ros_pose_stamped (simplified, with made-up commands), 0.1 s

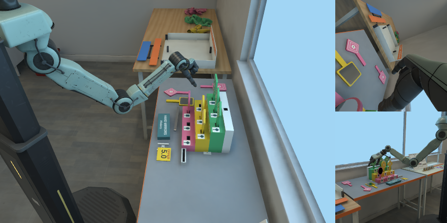R 765 -288 229, 37 -38 -85, 84 52 13, 63, tips 19 0 149, 19 111 150, 8 52 89, -13 48 79. Base. Camera -377 -861 994, 65 43 -63, 55 -84 -1
pose: {position: {x: 0.7653, y: -0.2884, z: 0.2292}, orientation: {x: 0.483, y: 0.832, z: -0.073, w: 0.265}}
gripper: {position: 0.0626}
thumb: {thumb_x: 0.0194, thumb_y: 0.0001, thumb_z: 0.1489}
index: {index_x: 0.0193, index_y: 0.1113, index_z: 0.1502}
middle: {middle_x: 0.0082, middle_y: 0.0524, middle_z: 0.0892}
ring: {ring_x: -0.0134, ring_y: 0.0484, ring_z: 0.0794}
base: {forward: 0.0000, left: 0.0000, turn_left: 0.000}

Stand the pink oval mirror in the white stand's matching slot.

pose: {position: {x: 0.7419, y: -0.3034, z: 0.2362}, orientation: {x: 0.490, y: 0.849, z: -0.047, w: 0.191}}
gripper: {position: 0.0624}
thumb: {thumb_x: 0.0192, thumb_y: 0.0002, thumb_z: 0.1490}
index: {index_x: 0.0193, index_y: 0.1115, index_z: 0.1501}
middle: {middle_x: 0.0083, middle_y: 0.0524, middle_z: 0.0893}
ring: {ring_x: -0.0134, ring_y: 0.0484, ring_z: 0.0795}
